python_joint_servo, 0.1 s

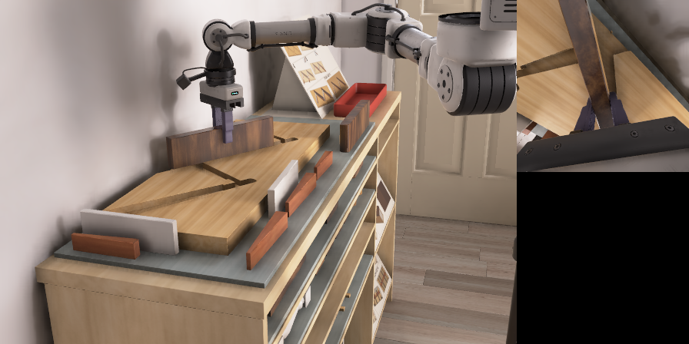R joints 63 97 -90 89 -83 90 -28, 772 -173 86, 0 0 -100, 82 -58 0, 25. Torso joints 612. Base. Camera 227 1092 477, 33 -89 -33, -94 -33 -3
arm.servo_j([1.098, 1.696, -1.577, 1.561, -1.446, 1.567, -0.492])
arm.gripper.move(0.025)
torso.move(0.612)
base.move(0.000, 0.000, 0.000)

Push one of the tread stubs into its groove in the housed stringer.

arm.servo_j([1.099, 1.684, -1.579, 1.564, -1.458, 1.563, -0.491])
arm.gripper.move(0.000)
torso.move(0.611)
